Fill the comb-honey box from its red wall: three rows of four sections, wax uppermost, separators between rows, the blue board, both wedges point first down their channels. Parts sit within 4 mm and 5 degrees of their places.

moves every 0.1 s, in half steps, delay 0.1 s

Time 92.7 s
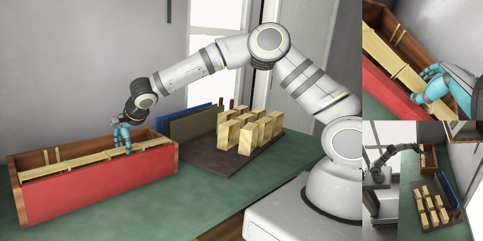C518 R452575420500600501439499579047t513512604i520572605m505572605e543499393

Rt500482499
R503498495t500481498
R503496495t500481498
R504486493t500480498
R503474499t499500500
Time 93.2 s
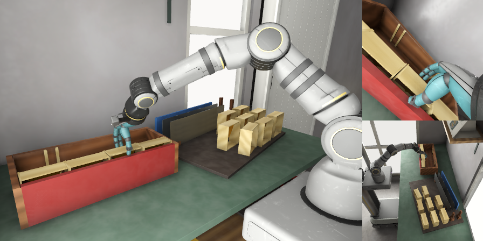C518 R452575419500600500439499579059t513500604i520572605m505572605e543499393

R502460504t500510501
R504452508t500512501
R508452520500498500500
R517464538500496500500t500504500
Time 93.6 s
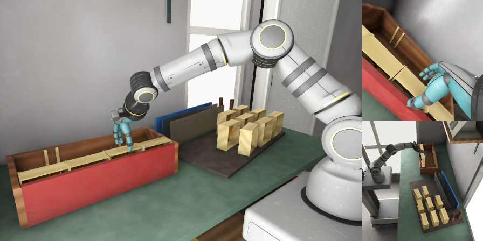C518 R452571419500600501439499579057t513503604i520572605m505572605e545498393

R530478566500494500500
R544490592502492501500
R552494615502490501500
R560498630501490503500
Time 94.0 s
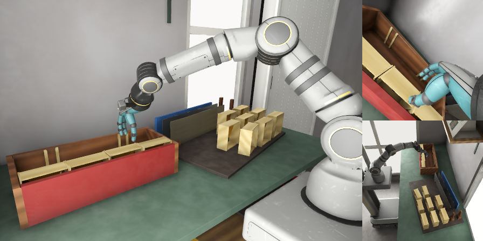C518 R456566427500600501437499577053t513506604i520572605m505572605e549496395

R564500637501490503500e550512558
R564500640501490503500
R565498643502488501500
R565500643502488501500
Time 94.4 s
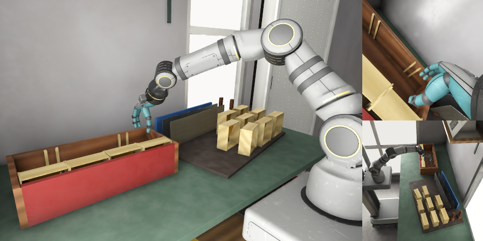C518 R466566449499600501432498573053t513506604i520572605m505572605e557498405

R565498643502488501500
R565500643502488501500
R564500640502488501500
R563500635502490501500
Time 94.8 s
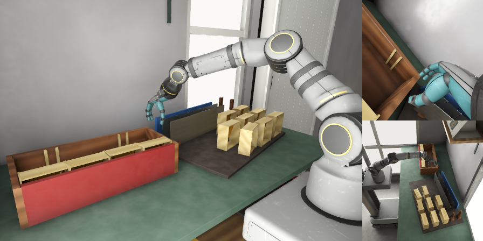C518 R474566467498600502428498569053t513506604i520572605m505572605e562503412

R558500621502490501500
R546500599
R534500571502494501500
R521500541
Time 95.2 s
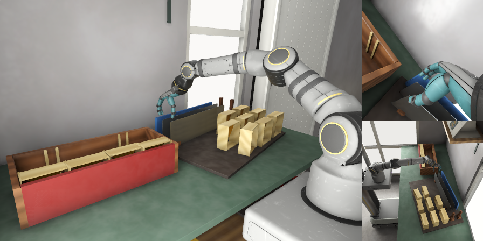C518 R482566486498600502425497566053t513506604i520572605m505572605e565513420

hold
hold
hold
hold
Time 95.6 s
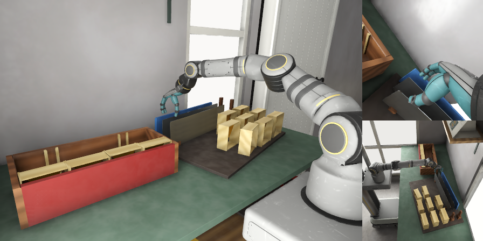C518 R485566491497600502423496564053t513506604i520572605m505572605e564516422

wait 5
R490500476500502500500t500499500i500501500m500501500
R479500452500504500500e505470489
R463500419498506499500
R453500398498508499500
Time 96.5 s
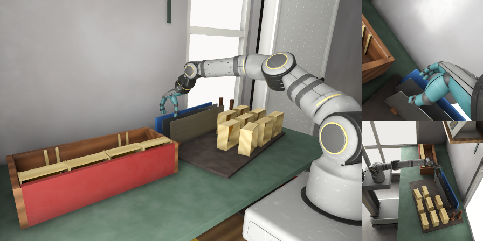C518 R484567489497600502424497565054t513506604i520572605m505573605e565514421

R445500381498510499500
R442502371498510499500
R442502369500510500500
R443502367498510499500
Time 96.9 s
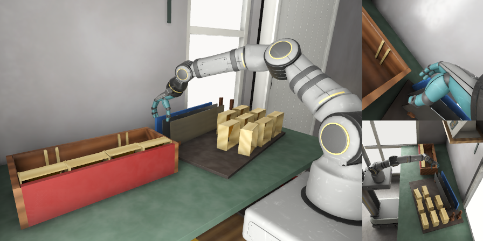C518 R476567473498600502427497568055t513506604i520573605m505573605e563505415

R442502369498510499500e462460443
R440502368497512501500e460470444
R440502368497512501500e458478445
R440500368500510500500e455484445
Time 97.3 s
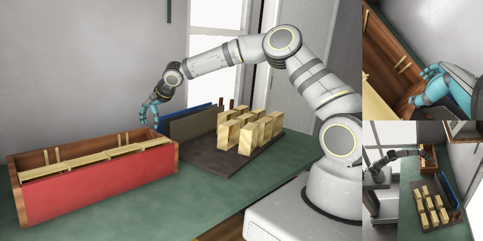C518 R467567453499600502431498572055t513506604i520573605m505573605e557498406

R442500369500510500500
R444500373500510500500
R449502386498510499500
R456502405
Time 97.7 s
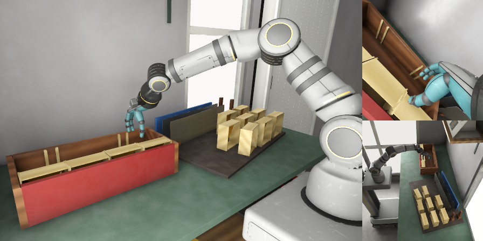C518 R458568433499600501435498576055t513506604i520573605m505573605e550496398

R468506433
R482512459500504500500
R493512478
hold
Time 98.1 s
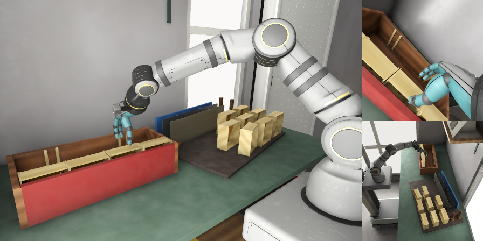C518 R452568421499600501437499578055t513506604i520573605m505573605e545497393

R499504497
hold
hold
hold
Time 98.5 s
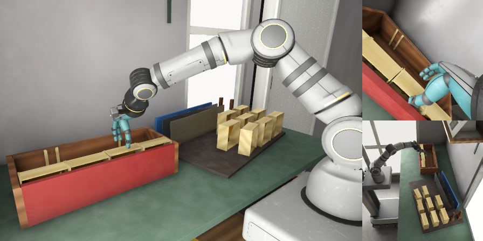C518 R452570419499600501438499579055t513506604i520573605m505573605e545497392

hold
hold
hold
R502498504
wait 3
R502498501
hold
hold
R502512501
